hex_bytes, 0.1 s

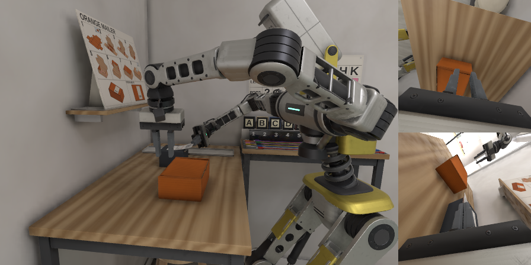R -22 255 1117, -35 16 -92, -29 -95 -6, 0. L -94 179 667, 2 98 18, -99 0 15, 25. Base. Camera 349, 0 18 98, 100 -1 0

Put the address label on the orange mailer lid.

8268887DB8048138A4FFA800800800800800800C51800800800
